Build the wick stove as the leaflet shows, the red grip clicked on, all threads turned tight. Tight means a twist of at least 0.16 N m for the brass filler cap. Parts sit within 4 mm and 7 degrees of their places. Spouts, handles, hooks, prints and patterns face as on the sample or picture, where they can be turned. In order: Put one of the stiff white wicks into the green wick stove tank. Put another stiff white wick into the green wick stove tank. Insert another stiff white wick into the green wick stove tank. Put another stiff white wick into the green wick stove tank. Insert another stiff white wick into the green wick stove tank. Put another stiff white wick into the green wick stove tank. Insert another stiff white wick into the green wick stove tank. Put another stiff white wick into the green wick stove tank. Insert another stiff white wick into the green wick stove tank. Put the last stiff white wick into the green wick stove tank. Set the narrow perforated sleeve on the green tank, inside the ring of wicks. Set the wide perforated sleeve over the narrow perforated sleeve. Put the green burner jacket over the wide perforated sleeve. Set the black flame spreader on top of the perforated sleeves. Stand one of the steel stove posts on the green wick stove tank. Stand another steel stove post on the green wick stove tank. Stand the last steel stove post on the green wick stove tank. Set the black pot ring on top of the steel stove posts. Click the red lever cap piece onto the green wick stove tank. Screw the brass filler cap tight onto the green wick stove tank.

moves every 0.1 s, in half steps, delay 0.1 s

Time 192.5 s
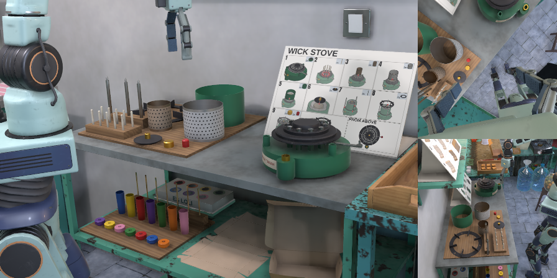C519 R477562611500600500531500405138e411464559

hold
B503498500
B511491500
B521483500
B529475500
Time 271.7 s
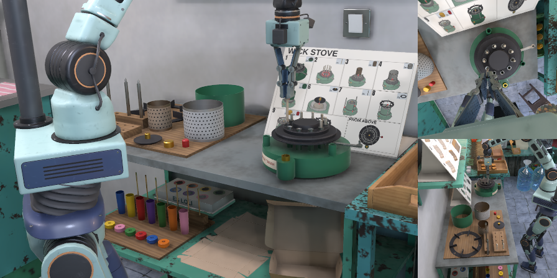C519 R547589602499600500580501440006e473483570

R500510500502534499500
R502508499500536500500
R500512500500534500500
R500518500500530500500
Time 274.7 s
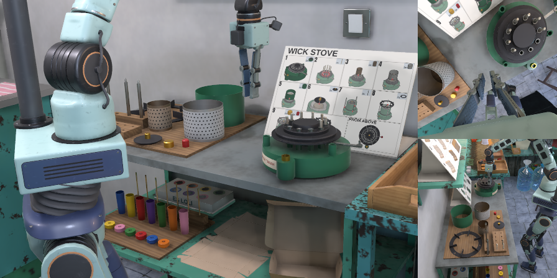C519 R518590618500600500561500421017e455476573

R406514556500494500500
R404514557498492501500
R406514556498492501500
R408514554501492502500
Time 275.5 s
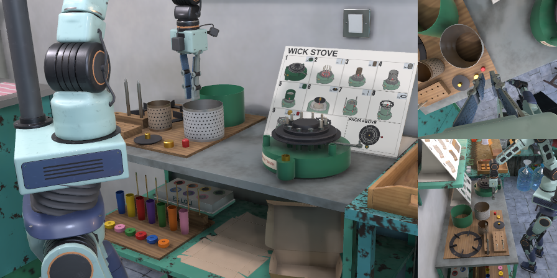C519 R479595641500600500569500428017e441475578

R409512556501494502500
R404514557500492500500
R404512557500492500500
R408512554501492502500
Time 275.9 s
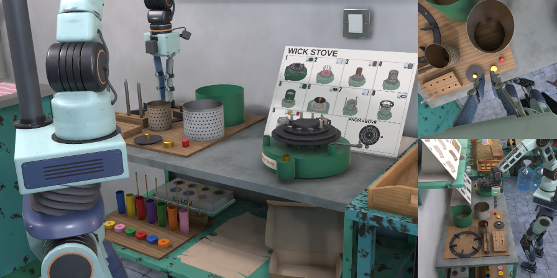C519 R456599654500600499574500432017e432479586

R406512556501492502500
R404514557500492500500
R403514558500492500500
R404512557501492502500
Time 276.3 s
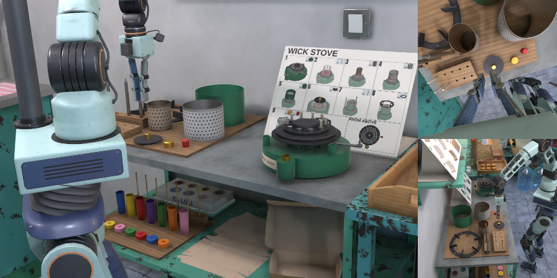C519 R438601665500600499577500436017e427483591

R407512557503494500500
R407512557503494500500
R409512553500492500500e455542534
R418510548500492500500
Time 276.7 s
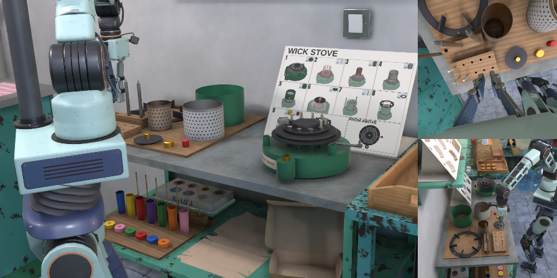C519 R417604677500600500580500440017e419491599

R430510541
R451508529501496502500
R476504515
R493500503
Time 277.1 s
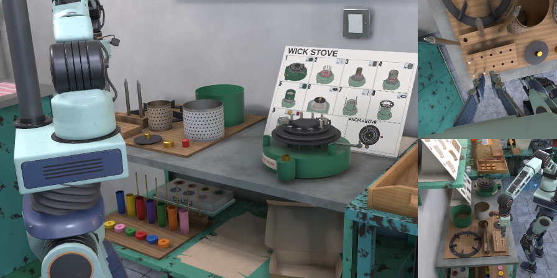C519 R402606685500600499582499443017e411500605

hold
hold
R501522502
R500544500
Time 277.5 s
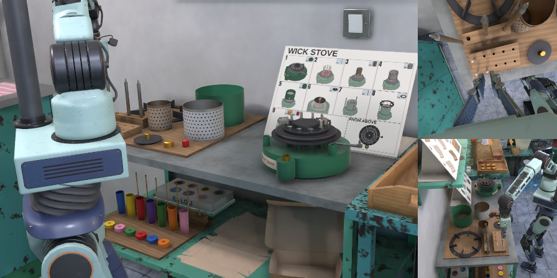C519 R401606686499600500583500444017e411500606

R500550500
R500540500
R500520500503500500500
R500508500
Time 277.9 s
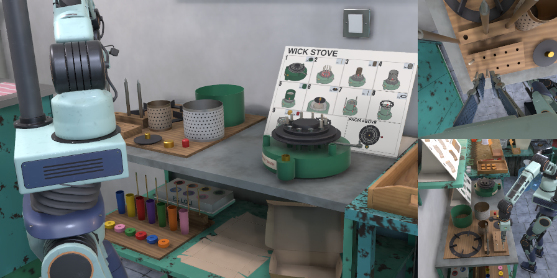C519 R401616686499600499583500444017e411504608

hold
R500500500500500500483
hold
hold
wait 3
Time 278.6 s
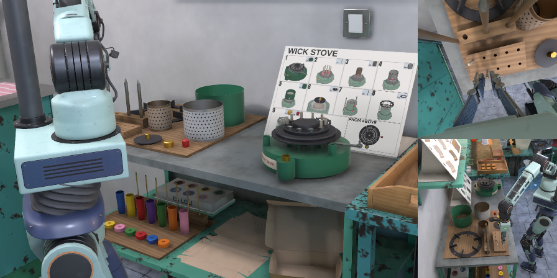C519 R401616686499600500583501444017e411503608

hold
hold
R500496500
R500468500
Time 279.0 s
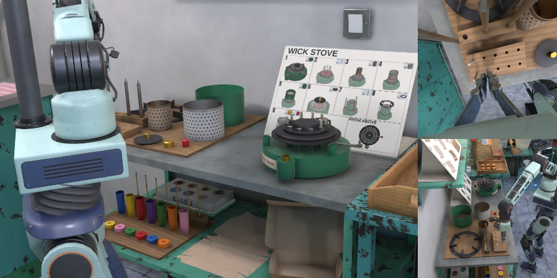C519 R401616686499600500583501444006e411503608

R502436499
R506408495
R515402490
R540418476
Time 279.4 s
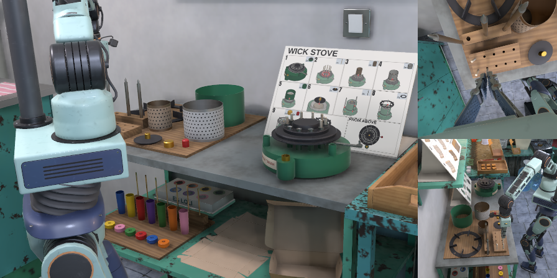C519 R402604685499600501583501444006e412498604

R567440459
R584468445
R590486443
R591494441497502500500
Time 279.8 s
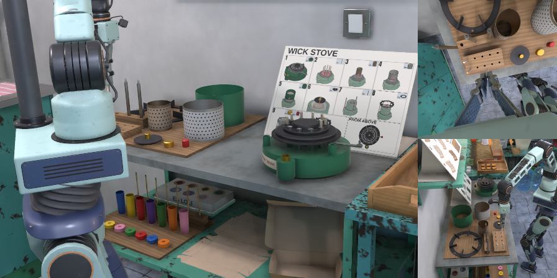C519 R415590678499600501583501444006e419486595

R595494439
R593494440
R591494441e525474461
R593494440
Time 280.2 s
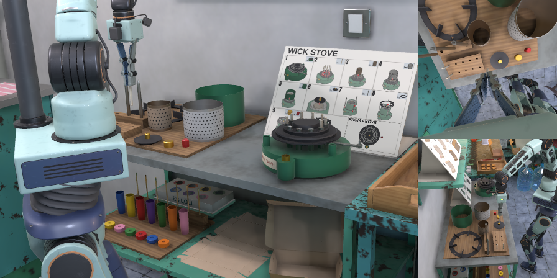C519 R435588665499600500582501443006e427478586

R593494440
R593494440
R593494440
R590492440500502500500
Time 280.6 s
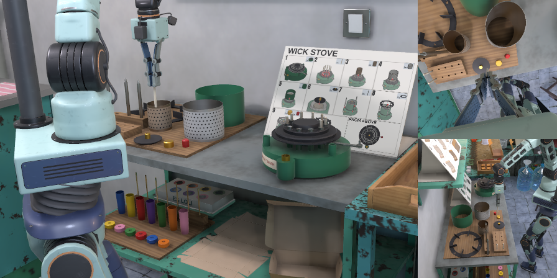C519 R456587652499600500582501443006e433474578

R591492441
R591494441
R593494440
R593494440
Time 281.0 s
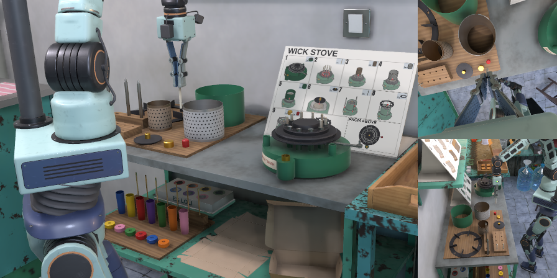C519 R478585638499600501582501443006e441471570

R591494441
R591494441
R591492441
R593492440499502498500
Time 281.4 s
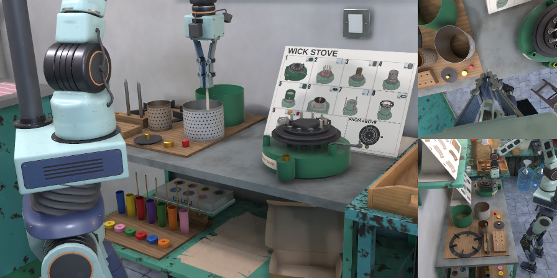C519 R496584627499600501582501443006e445471568

R593494443
R593494443e532510505
R593494440
R591492441
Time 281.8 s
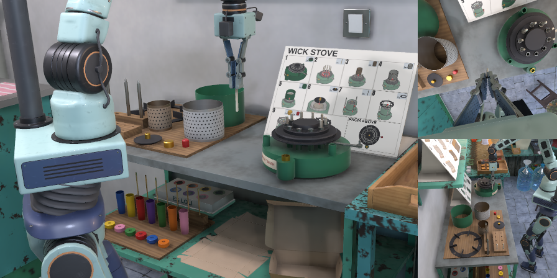C519 R517583614499600500581501442006e453472567

R591492441
R590492445
R582494449
R566496457
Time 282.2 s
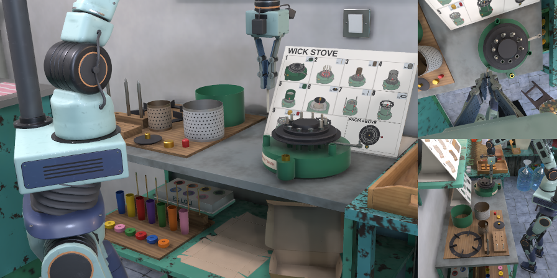C519 R539581600499600500581501442006e465477567

R549498468
R526498484
hold
hold
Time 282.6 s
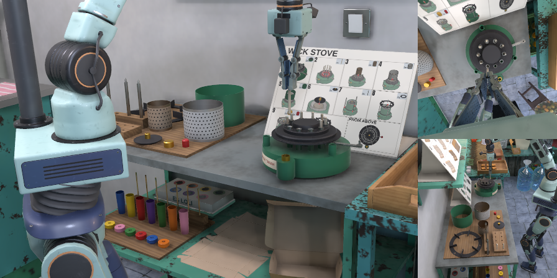C519 R548580594499600500581501442006e470479567

hold
R500520500
R500538500
R498542501500498500500
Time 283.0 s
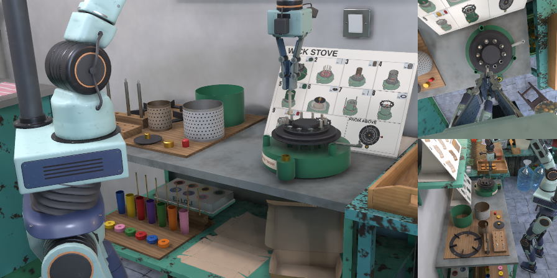C519 R548582594499600500581501442006e470479567

R498530501500492500500
R500522500500482500500
R500518500500472500500
R500512500500466500500
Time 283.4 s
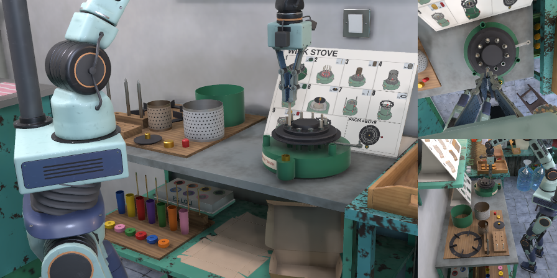C519 R547589594499600500586501450006e472481568

R500508500500464500500
R500512500500464500500
R500518500500468500500
R500526500500482500500
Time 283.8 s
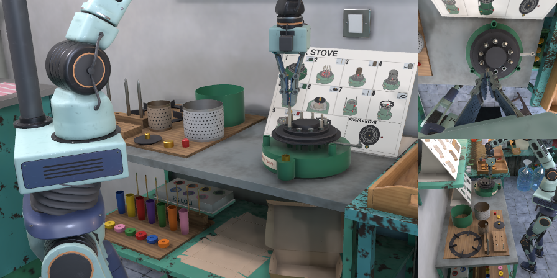C519 R547591594499600500596501471005e474482567

R500534500
R500540500e510514515
R500540500500500500500
R500532500
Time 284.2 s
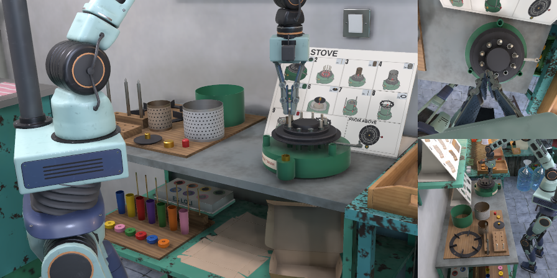C519 R547598594499600500598501479005e476484568

R500524500
R500518500
R500514500
R500510500
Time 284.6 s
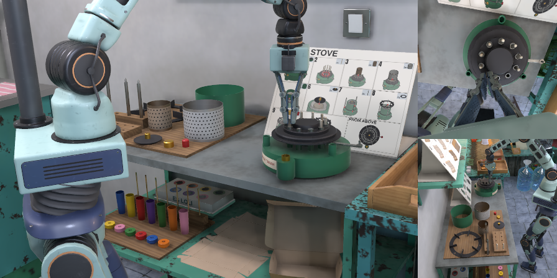C519 R547603594499600500598501479006e477485569

hold
hold
R500506500498500501511
R500504500
R500502500500500500500
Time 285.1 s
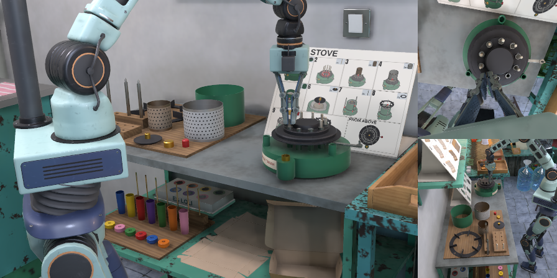C519 R547603594499600500598501479007e478486569

R500492500
R498466501
R497440505
R475424520
